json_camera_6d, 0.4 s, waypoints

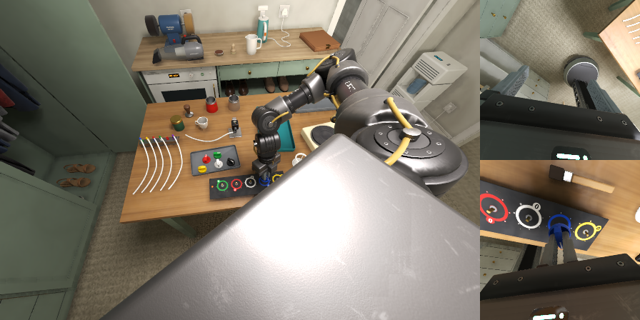R 112 69 749, 9 63 77, 80 -51 32, 11. L -598 210 262, 0 54 84, 78 -52 33, 110. Base. Head -38 57. Camera 745, 0 -54 -84
{"right": {"position": [0.112, 0.069, 0.749], "rotation": [-0.593, -0.591, 0.547, 0.801, -0.506, 0.320], "gripper": 0.011}, "left": {"position": [-0.598, 0.210, 0.262], "rotation": [-0.621, -0.660, 0.423, 0.784, -0.523, 0.335], "gripper": 0.110}, "base": [0.000, 0.000, 0.000], "head": [-0.670, 1.001]}

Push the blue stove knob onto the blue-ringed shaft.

{"right": {"position": [0.112, 0.073, 0.754], "rotation": [-0.601, -0.615, 0.510, 0.796, -0.512, 0.322], "gripper": 0.000}, "left": {"position": [-0.598, 0.210, 0.262], "rotation": [-0.621, -0.661, 0.422, 0.784, -0.523, 0.335], "gripper": 0.110}, "base": [0.000, 0.000, 0.000], "head": [-0.668, 1.001]}
